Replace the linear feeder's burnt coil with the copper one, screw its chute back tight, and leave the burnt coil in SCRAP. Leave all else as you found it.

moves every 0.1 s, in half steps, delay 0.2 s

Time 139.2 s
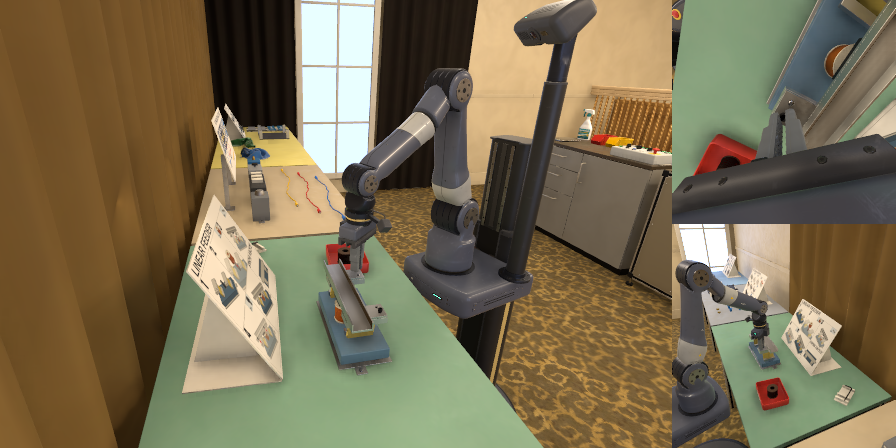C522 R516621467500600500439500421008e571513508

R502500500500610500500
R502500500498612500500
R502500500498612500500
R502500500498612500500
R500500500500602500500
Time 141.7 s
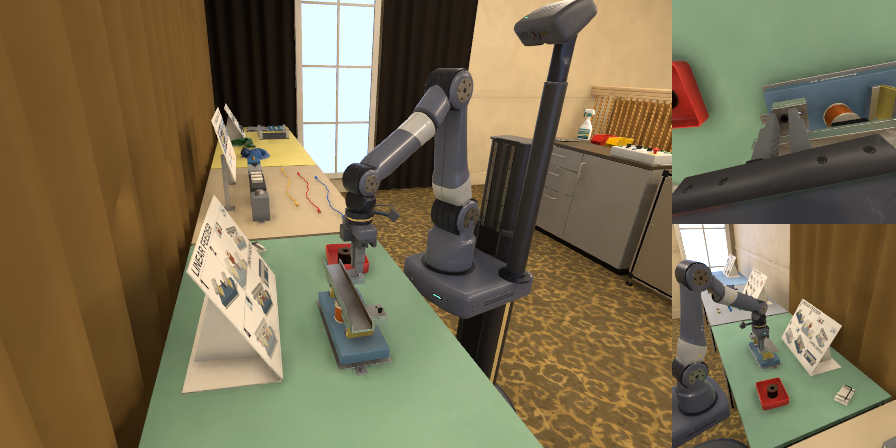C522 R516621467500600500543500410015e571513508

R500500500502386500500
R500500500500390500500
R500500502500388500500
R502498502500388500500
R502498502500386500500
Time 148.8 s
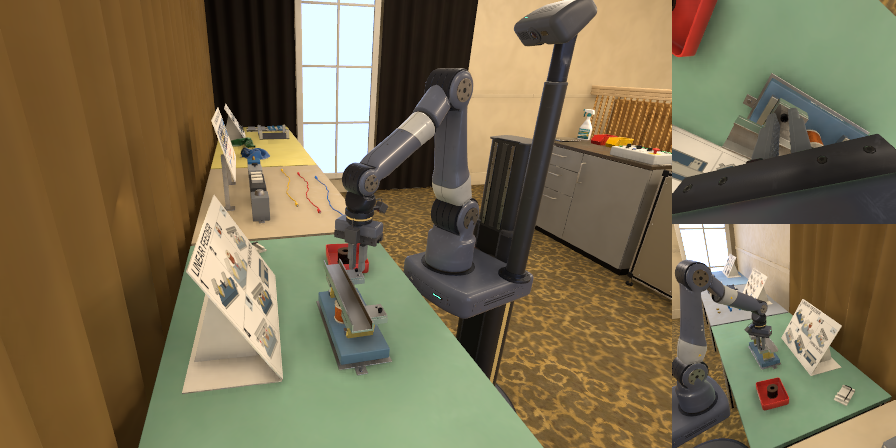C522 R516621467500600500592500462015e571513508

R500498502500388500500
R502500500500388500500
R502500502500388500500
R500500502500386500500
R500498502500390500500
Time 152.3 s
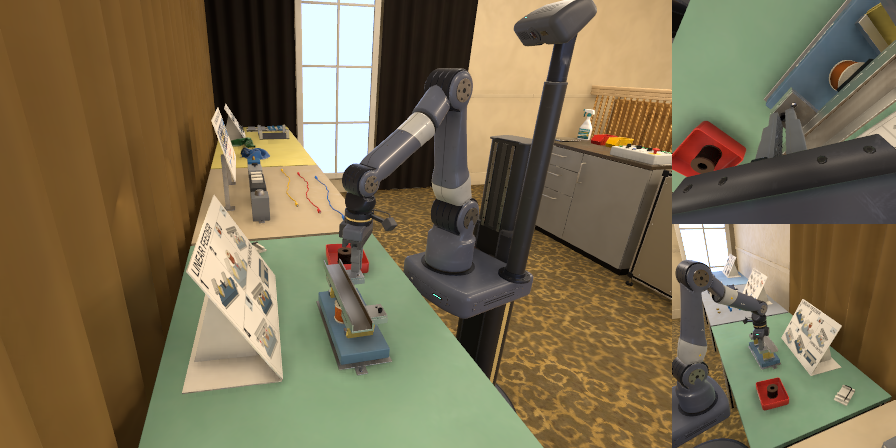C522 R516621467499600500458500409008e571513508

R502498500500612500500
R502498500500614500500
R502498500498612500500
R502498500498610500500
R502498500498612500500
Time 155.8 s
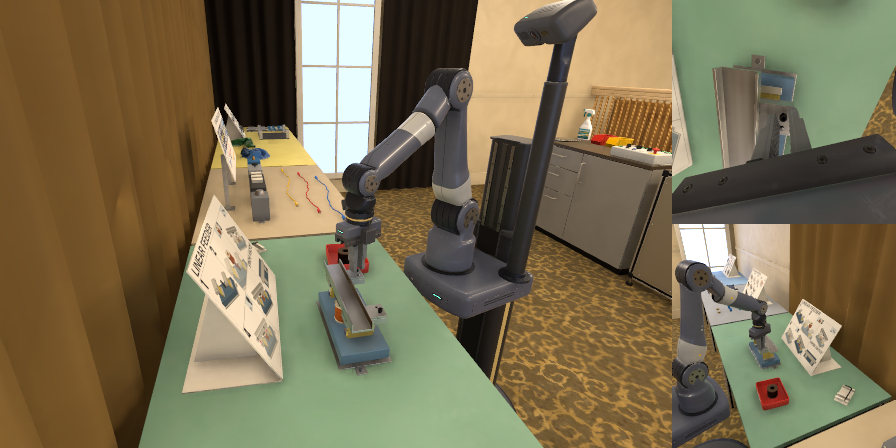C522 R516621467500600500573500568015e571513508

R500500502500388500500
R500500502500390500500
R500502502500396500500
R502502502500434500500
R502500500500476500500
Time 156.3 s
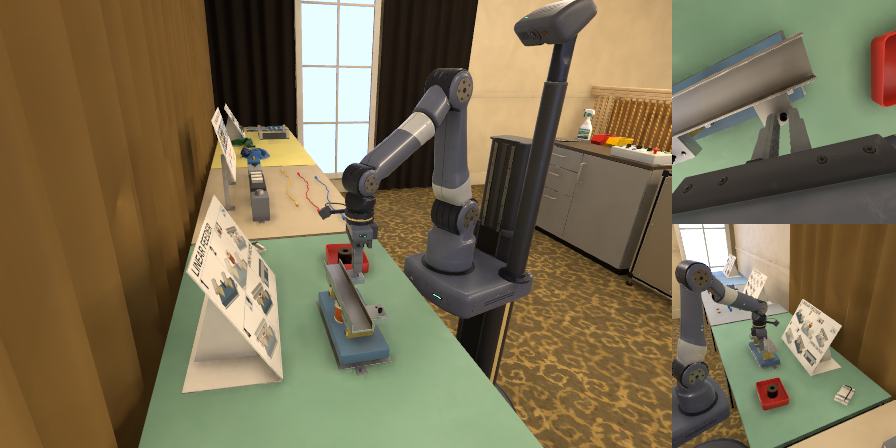C522 R516621467500600500478500598015e571513508

hold
R500498502500500500500
hold
R500498502500508500485
R500500500500546500500
R500500500500588500500
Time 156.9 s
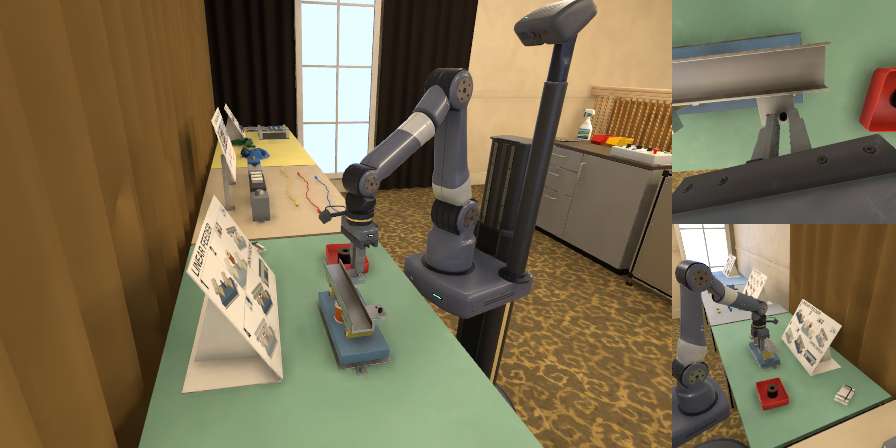C522 R516621467500600500460500591015e571513508

R500500502500610500500
R502500502498612500500
R502500502498612500500
R502500502500610500500
R502500502500614500500
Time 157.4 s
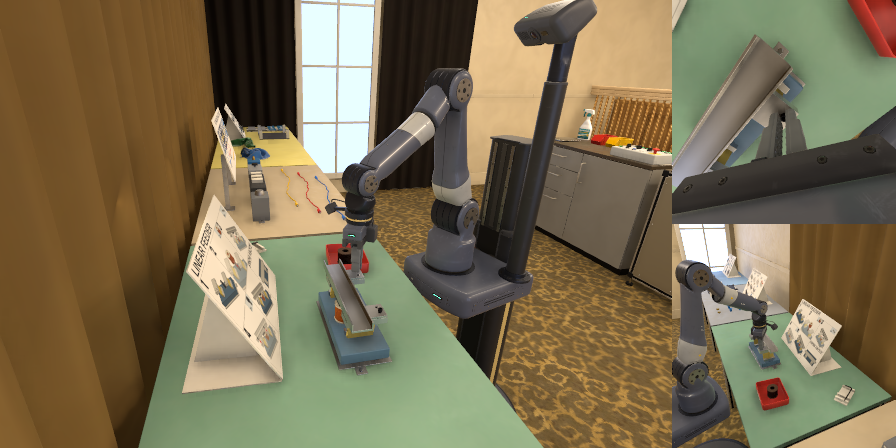C522 R516621467500600500542500591008e571513508

R502500502500612500500
R502500502500612498500
R502500502498610498500
R502500502498612500500
R500500502500612500500
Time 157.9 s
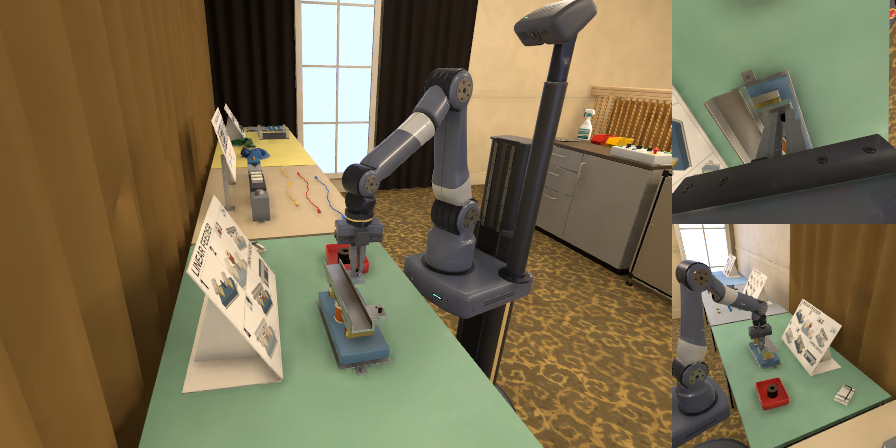C522 R516621467500600500600500508008e571513507

R500500502500612500500
R500500502500612500500
R500500502500612500500
R500500502500612500500
R500500502500612500500
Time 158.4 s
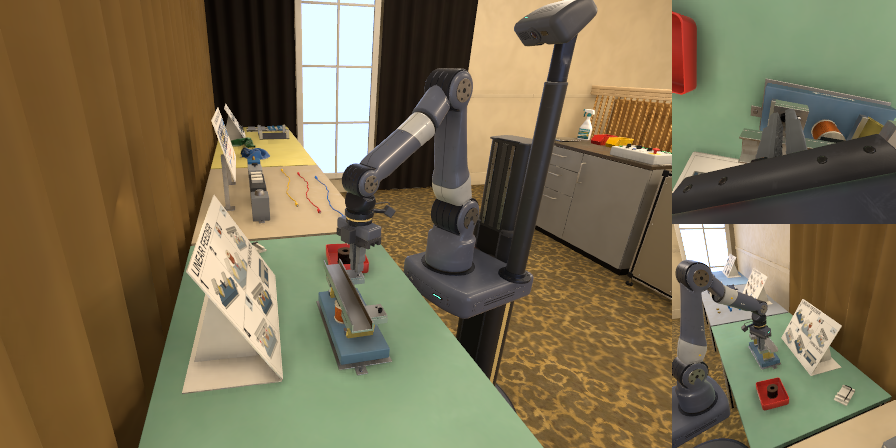C522 R516621467500600500557500418008e571513508

R500500502498612500500
R500500502498612500500
R500500502500612500500
R500500502500612500500
R500500502500612500500
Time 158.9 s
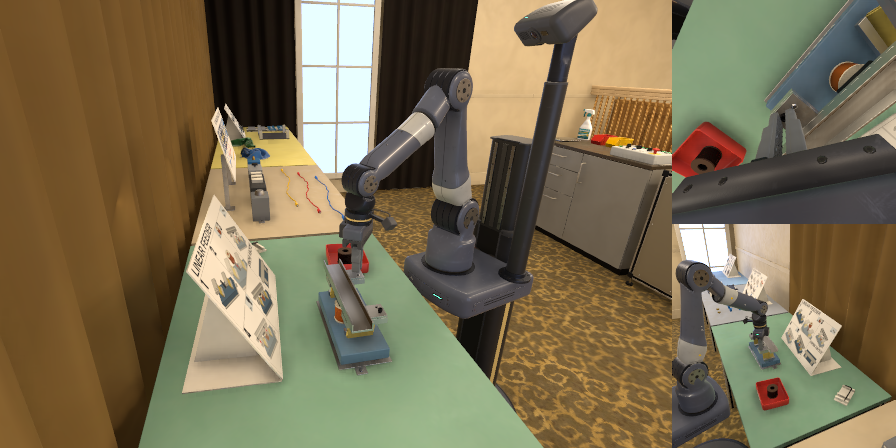C522 R516621467500600500458500409008e571513508

R500500504500612500500
R500500504500612500500
R500500504500614500500
R502500504500610500500
R502500504500612500500
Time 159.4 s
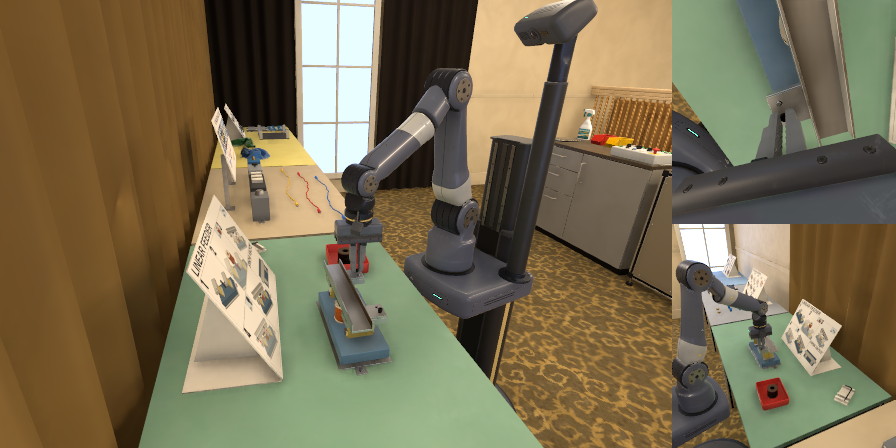C522 R516621467500600500400500491008e571513508

R502500504502604500500
R502500504502566500500
R502500502500522500500
hold
hold
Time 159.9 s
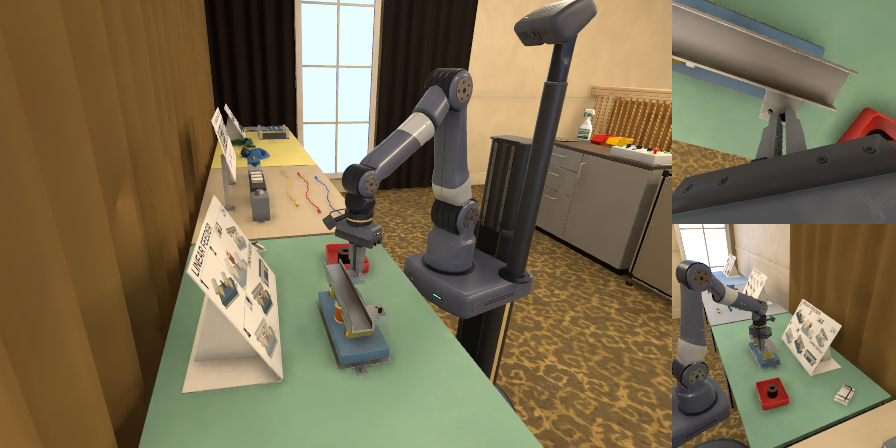C522 R516621467500600500425500566008e571513508

R502498502502452500510
R502498502502406500507
R502496502500390500500
R500496502500388500500
R500498502500386500500
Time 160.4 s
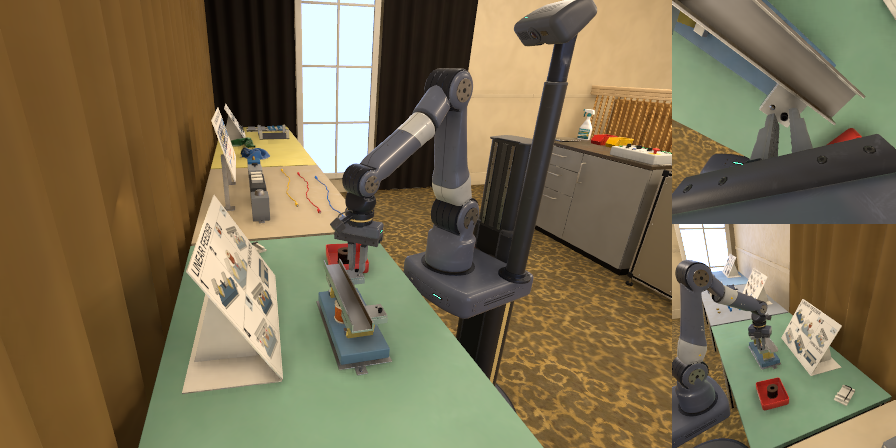C522 R516621467500600500404500529015e571513508

R500498500500388500500
R500498502500388500500
R500498502500388500500
R500500502502388500500
R500500500502390500500
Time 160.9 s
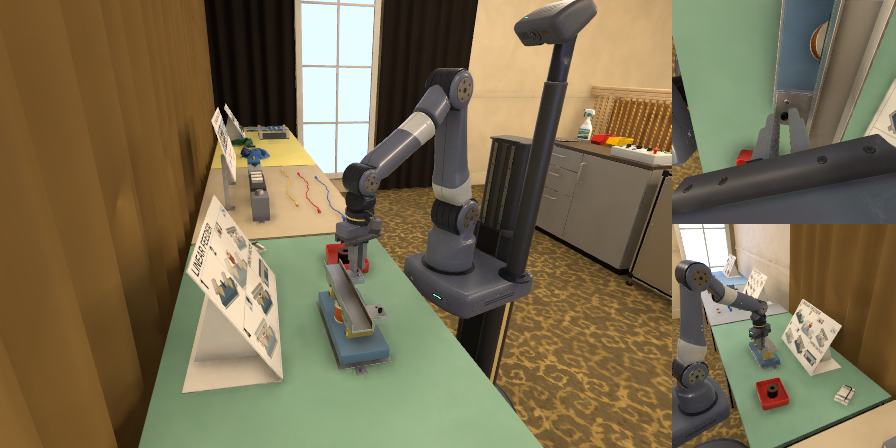C522 R516620467500600500428500431015e572513508

R500500500500388500500
R500500502500390500500
R500500502500386500500
R500498502500388500500
R500498502502388500500
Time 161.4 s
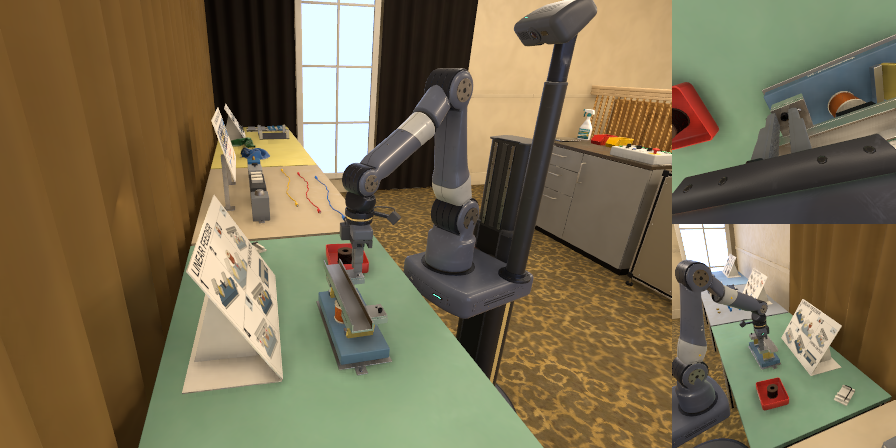C522 R516621467500600500523500403015e571513508

R500498500502388500500
R500500500500388500500
R500500502500390500500
R502500502500390500500
R502500502502386500500
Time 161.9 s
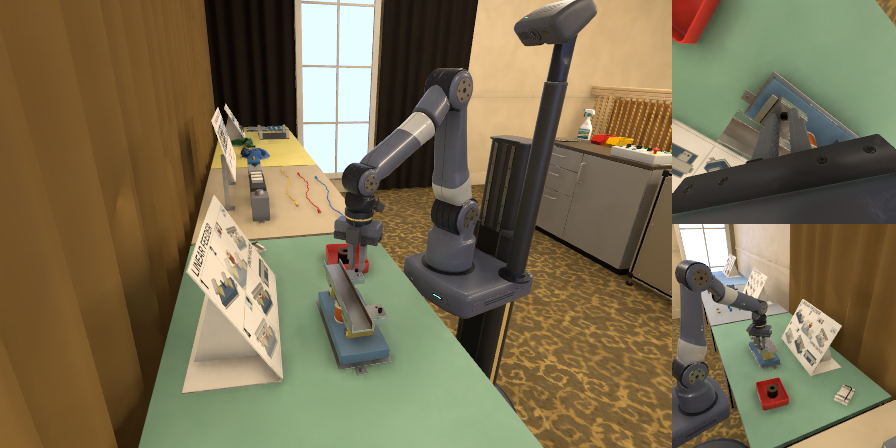C522 R516621467500600500596500471015e571513508

R500500502502388500500
R500498500500390500500
R500498500500390500500
R500500502500386500500
R500500502500388500500
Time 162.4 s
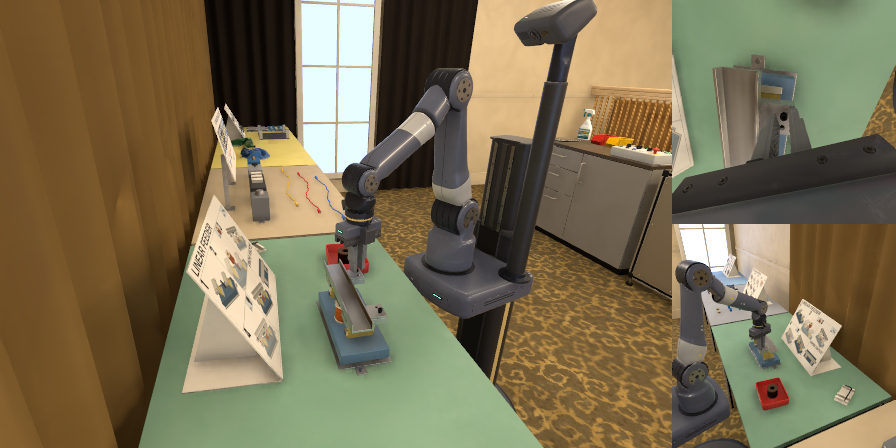C522 R516620467500600500573500568015e571513508

R500500502500390500500
R502502502500390500500
R502502502500394500500
R500500500500434500500
hold
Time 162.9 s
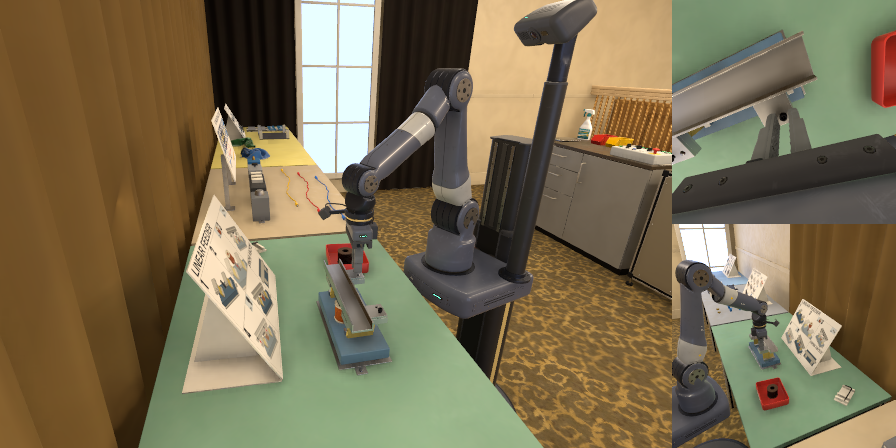C522 R516621467500600500477500597015e571513508

hold
hold
R500500502500546500497
R500500502500592500497
R500500502500610500497
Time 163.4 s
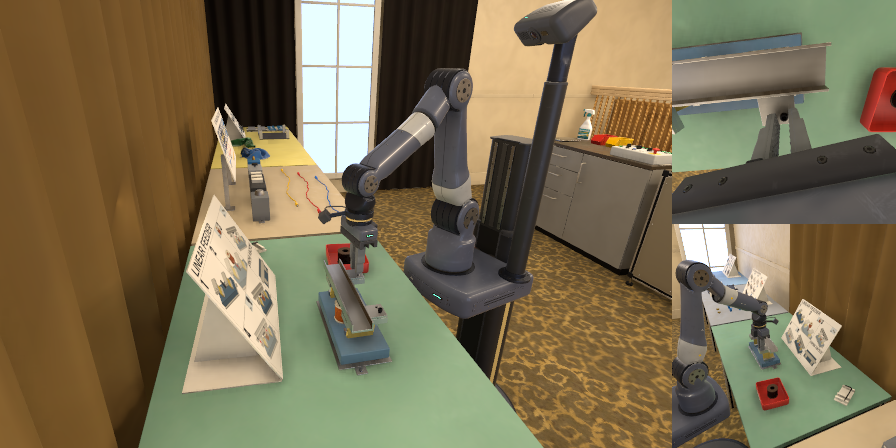C522 R516621467500600500463500593015e571513507

R502500502500610500500
R502500502500614500497
R502500502500614500500
R502500502500612500500
R502500502500610500500
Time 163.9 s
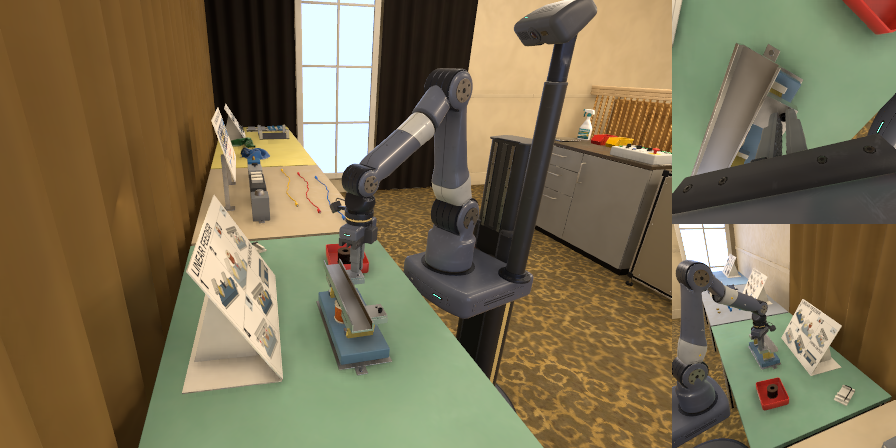C522 R516621467500600500561500579008e571513507

R500500502500614500500
R500498502500612500500
R500500502498610500500
R500500502498612500500
R500498502500612500500
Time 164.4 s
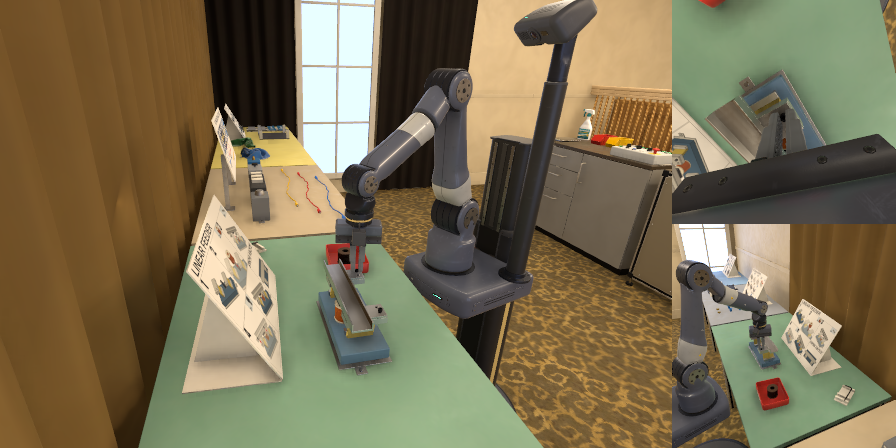C522 R516621467500600500599500488008e571513507

R500498502500614500500
R500498502500614500500
R500498502500612500500
R500498502500612500500
R500498502500612500500
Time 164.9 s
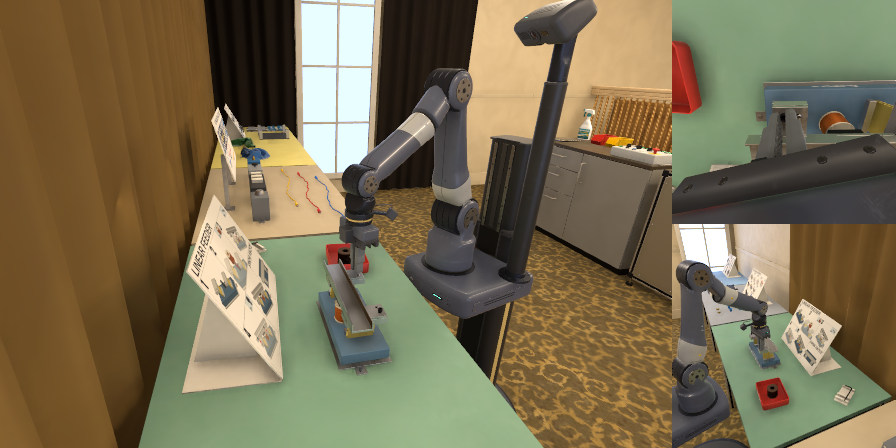C522 R516621467500600500539500408008e571513507

R500498502500614500500
R502500502500612502500
R504500502500612502506
R504500500498610500500
R502500500498610500500
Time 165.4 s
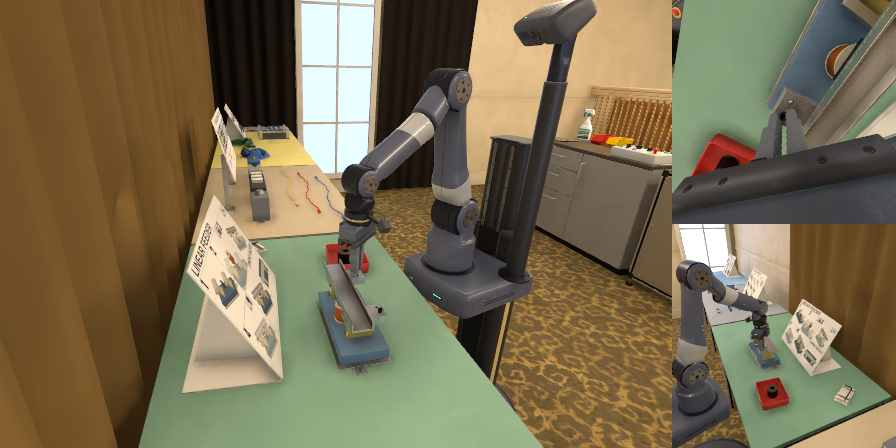C522 R516621467500600500439500421009e571513507

R500498502498612500500
R500498502500612500500
R500500504500614500500
R502500502500612500500
R502500502500602500500
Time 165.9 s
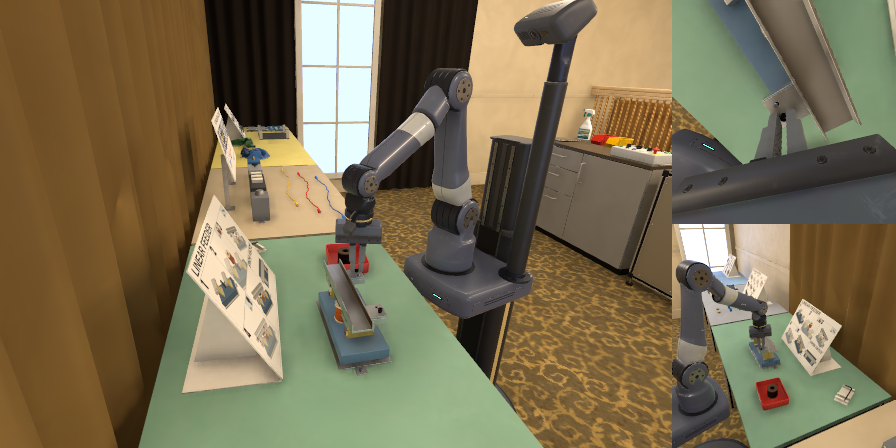C522 R516621467500600500401500513009e571513507

R500500502500564500500
hold
hold
R502500502500500500500
R502500502500500500513
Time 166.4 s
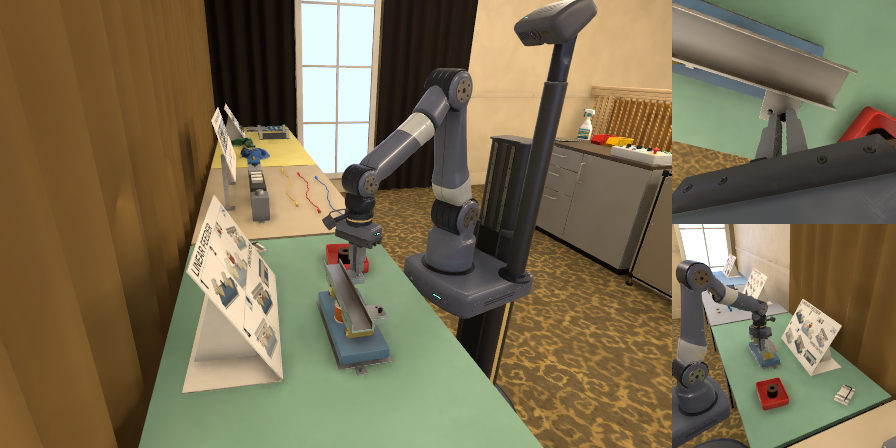C522 R516621467500600500425500566009e571513507

hold
R500498502
hold
R500498502500496500500
R500492500500478500500
R500486500500452500500
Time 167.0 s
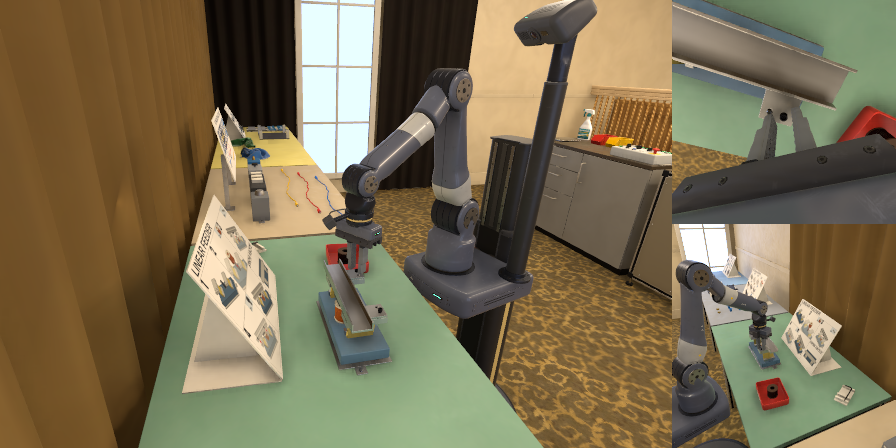C522 R516621467500600500425500566022e571513507

R502482496500422500500
R503480492500402500500
R505484484500392500500
R506490476500386500500
R508496470500388500500
